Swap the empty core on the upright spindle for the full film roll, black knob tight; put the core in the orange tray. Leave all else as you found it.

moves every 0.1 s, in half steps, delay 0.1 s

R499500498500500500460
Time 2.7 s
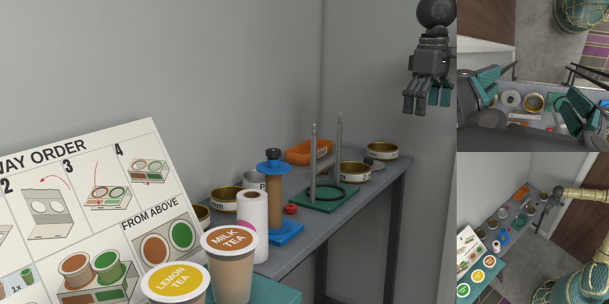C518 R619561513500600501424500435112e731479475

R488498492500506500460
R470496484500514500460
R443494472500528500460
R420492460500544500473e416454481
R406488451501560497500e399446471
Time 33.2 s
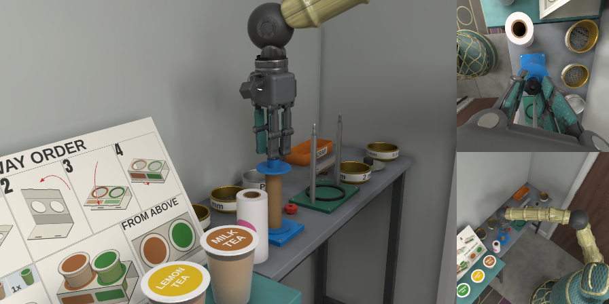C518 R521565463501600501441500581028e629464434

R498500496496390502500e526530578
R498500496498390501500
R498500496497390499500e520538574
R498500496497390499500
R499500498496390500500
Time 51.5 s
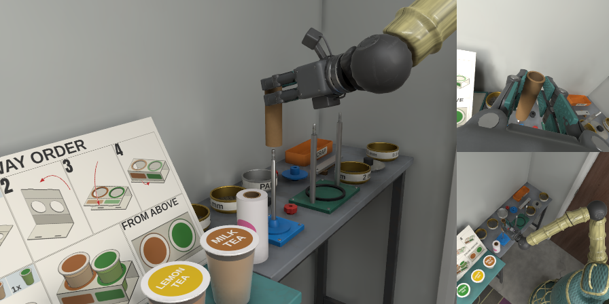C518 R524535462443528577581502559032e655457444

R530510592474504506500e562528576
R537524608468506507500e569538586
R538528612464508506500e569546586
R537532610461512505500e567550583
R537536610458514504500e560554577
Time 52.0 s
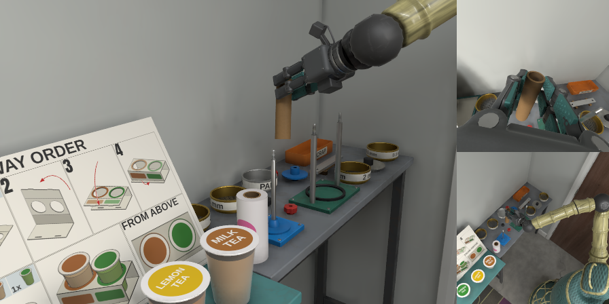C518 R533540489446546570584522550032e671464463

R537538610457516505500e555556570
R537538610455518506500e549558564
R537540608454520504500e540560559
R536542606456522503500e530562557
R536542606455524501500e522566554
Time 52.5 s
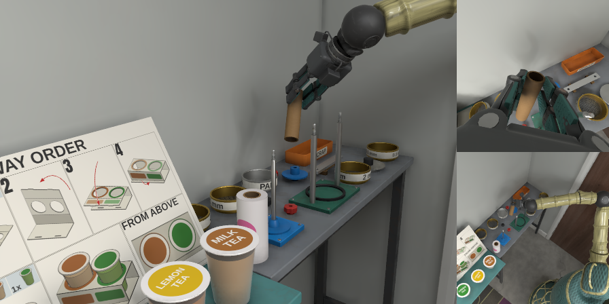C518 R543551519454571553588542521032e686480482

R536542606456526499500e512566549
R536544606458528498500e501566545
R536544606459528495500e491564541
R535544605461528495500e478562535
R537546604463528494500e470560532
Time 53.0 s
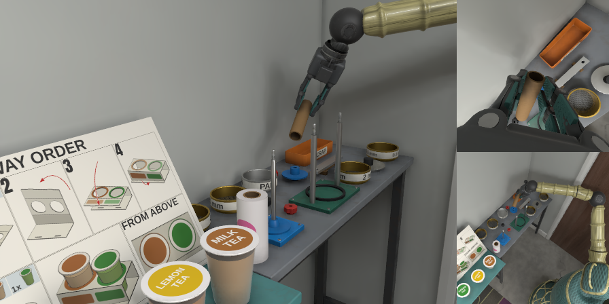C518 R553563549466589530589541480032e688498496

R537550604466528492500e458560528
R535550605468528490500e445562523
R532552604471528488500e430566520
R532554597476526488500
R531556591480522489500
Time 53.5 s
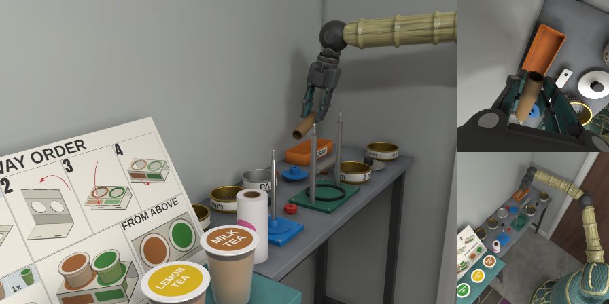C518 R563577578479598506582521447032e675516503

R525552576484516492500
R514544548491512493500
R507530523496508495500
R503510507
hold
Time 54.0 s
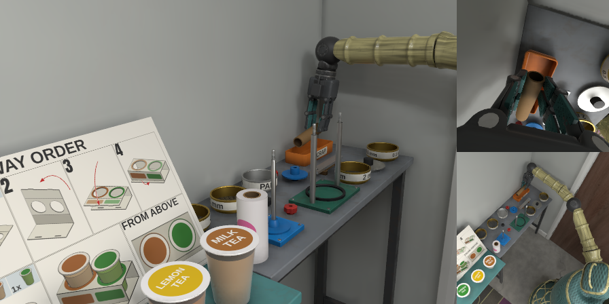C518 R568589593484599496576509435032e657532505

hold
hold
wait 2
R497496497
hold
hold
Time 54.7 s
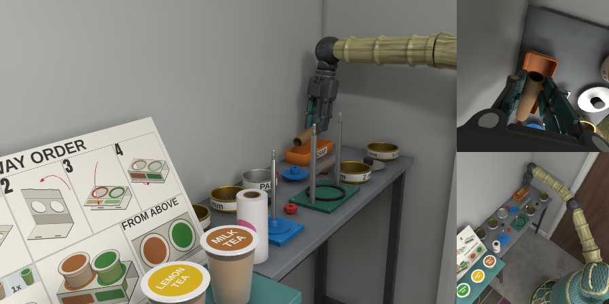C518 R568588593484599496576509436032e657533505

hold
R499520498500498500500
R499540498
R499552498
R499550498
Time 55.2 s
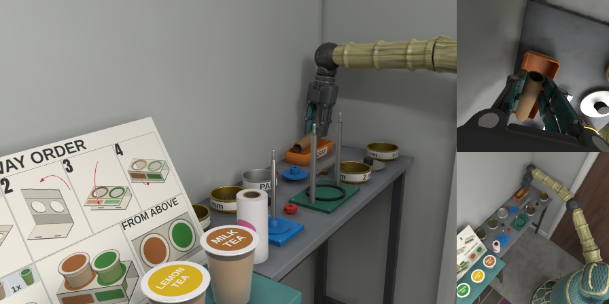C518 R568594593485599496577509436032e657534505

R499538498500500500500
R499524498
R499512498
hold
hold
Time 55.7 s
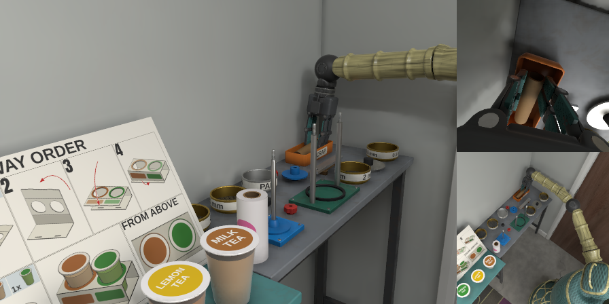C518 R568602593484599495576509436033e658538506

hold
R499500498502500499510
R500500500502500499506
hold
R497498499
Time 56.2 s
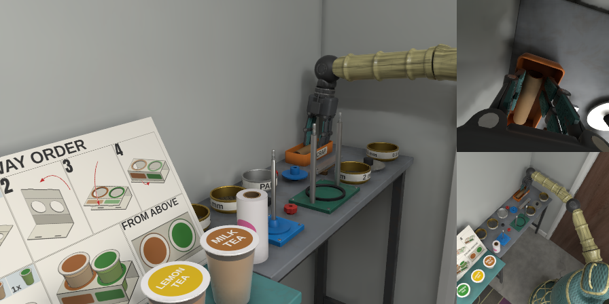C518 R568602593485599496576509436038e658538506

R499490498e501502502
R501476497e503496501
R505460496
R509444490
R512446486
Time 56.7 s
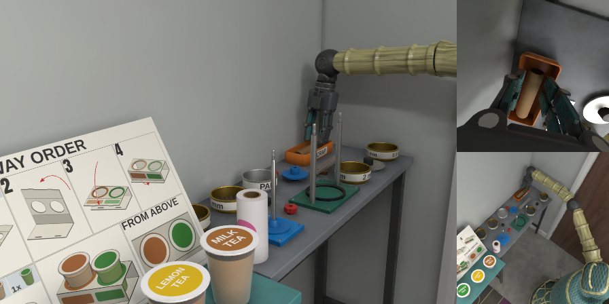C518 R568596592485599496576509436038e659536506

R511458489
R508478494
R503490497
hold
hold
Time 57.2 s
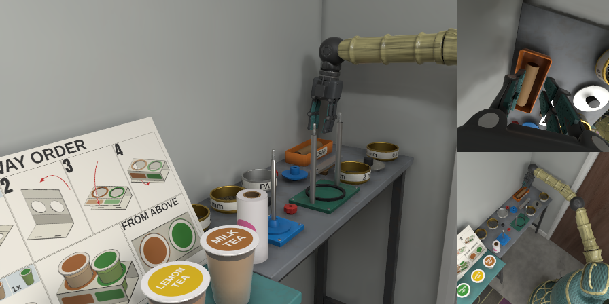C518 R570589590485599496576509436038e663530505

hold
R497478493499502498540
R492456482499504498540
R482436456499508498540
R472426434499512498523e521446487
R465428415499516498500e524440484
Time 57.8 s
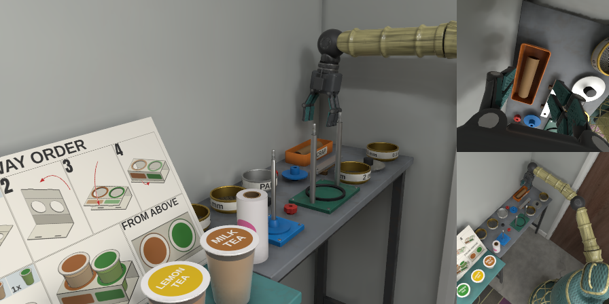C518 R568581586486599496574508434081e663524504

R459438402497518497500e518440480
R458448394497518497500e510442478
R455452393498518496500e505446476
R455458391498520496500
R454462389496522495500
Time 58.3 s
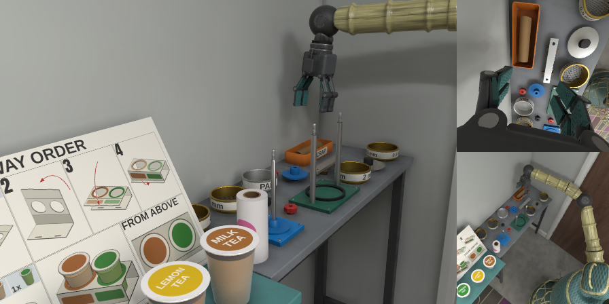C518 R558565560487599498562506422082e668508498

R454466389496522495500
R454470389498522496500e482456468
R453472387498522496500e480460467
R453476387497522497500e472458464
R453478387497524497500e469458461
